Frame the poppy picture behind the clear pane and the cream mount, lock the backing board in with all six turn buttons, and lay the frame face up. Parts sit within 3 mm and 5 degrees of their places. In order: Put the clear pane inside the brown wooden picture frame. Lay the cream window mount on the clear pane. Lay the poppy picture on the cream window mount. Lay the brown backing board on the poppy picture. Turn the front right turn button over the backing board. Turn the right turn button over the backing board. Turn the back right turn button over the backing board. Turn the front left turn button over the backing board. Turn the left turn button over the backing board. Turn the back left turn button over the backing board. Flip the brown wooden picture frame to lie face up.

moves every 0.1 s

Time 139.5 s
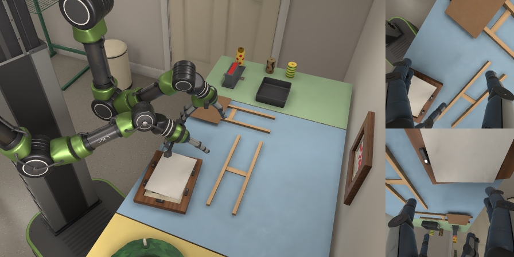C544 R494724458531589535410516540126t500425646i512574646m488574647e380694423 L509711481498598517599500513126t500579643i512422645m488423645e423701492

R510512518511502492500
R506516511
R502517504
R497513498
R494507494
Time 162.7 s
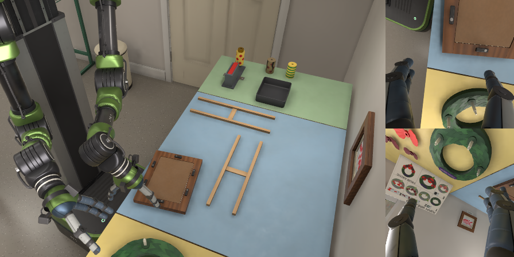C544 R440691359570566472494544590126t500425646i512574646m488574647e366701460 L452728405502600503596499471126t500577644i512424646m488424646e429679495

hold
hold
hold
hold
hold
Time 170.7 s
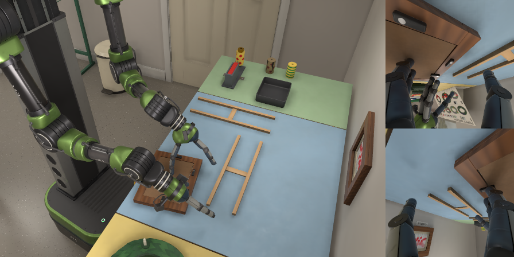C544 R501729405556580521445517582126t500425646i512575646m488574647e386697451 L498731441519580444598485513126t500575645i512426646m488426647e431700546

R494495504
R487492508 L499504501
R476492514i500499500 L499495502
R467495519i500497501 L495487504
R466499520 L482485511
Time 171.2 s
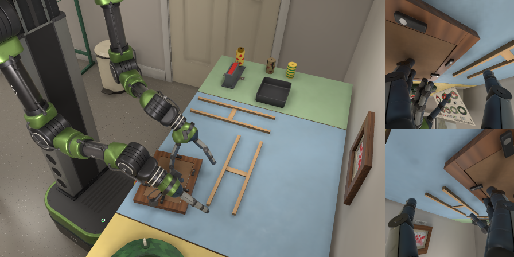C544 R495727408556580521445517582126t500425646i512576646m488574647e380699455 L498730442520581444598485513126t500575645i512427647m488426647e430701547

R470501518i500498501 L466487519i500499500
R481503512 L454494526
R490506507 L451498527
R496509503 L457500524
R499511501 L467501519
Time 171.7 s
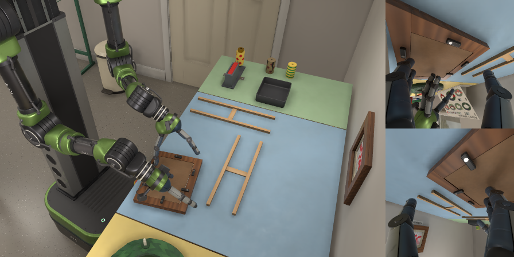C544 R488728413556580521445517582126t500425646i512574646m488574647e373700459 L484727450522580444598483513126t500575645i512426647m488426647e424701559

R499511500 L480505512
R499511500 L491509506
L502508502
L510506501
L514502499
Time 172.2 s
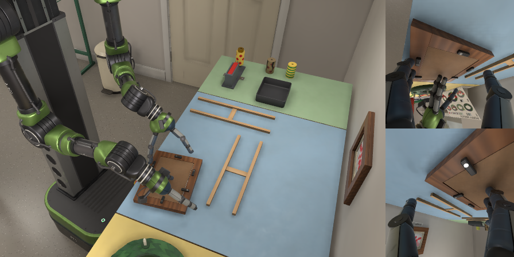C544 R488731413556580522445516582126t500425646i512574646m488574647e373700459 L479730454522580444598483513126t500575645i512426647m488426647e423701563

R499506501 L515501498
L514500495
Ri500499501 L512500493
L508499491i500504501
L504499490
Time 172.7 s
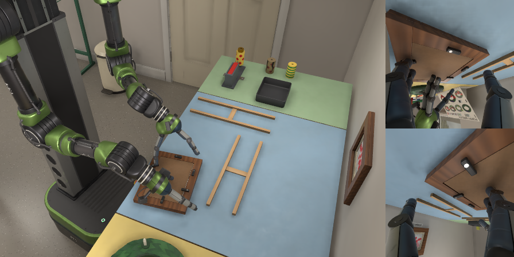C544 R488731413556580522445515582126t500425646i512575647m488574647e373700459 L485730452521580444598483512126t500575645i512423646m488426647e424701560

Ri500498501 L501498493i500505501
L502496498i500505502
Ri500498500 L513493507
L527490517
L538491524i500499500
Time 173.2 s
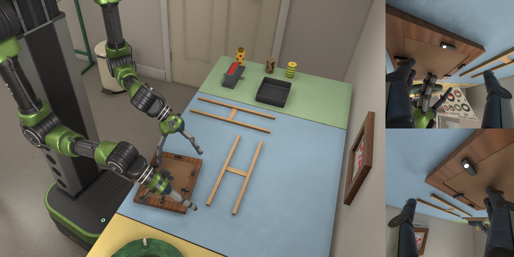C544 R488731413556580522445515582126t500425646i512575646m488574647e373700459 L488728452521580444598483513126t500575645i512428647m488426647e424701558

L542495528
L544499528i500498499
Ri500498501 L542502527
L531506519
Ri500497502 L517509509
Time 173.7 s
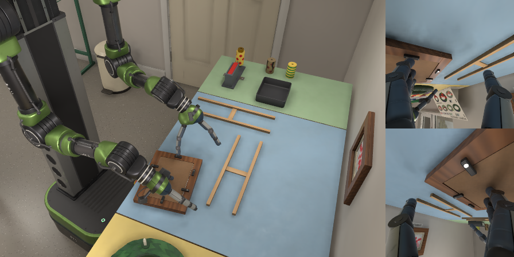C544 R488731413556580522445515582126t500425646i512575646m488574647e373700459 L504728461521580444598483512126t500575645i512427647m488426647e424701558

L506508498
L501505491
L498502486
L497501485
L494501485
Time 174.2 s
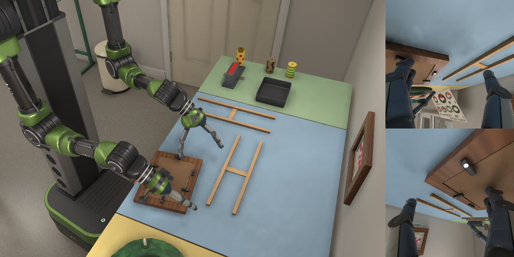C544 R488731413556580522445515582126t500425646i512574647m488574647e373700459 L506730459521580444598483513126t500575645i512426646m488426647e426701555

L492500488
L490500492i500499500
L490499497
L493498499
L498496498i500496499
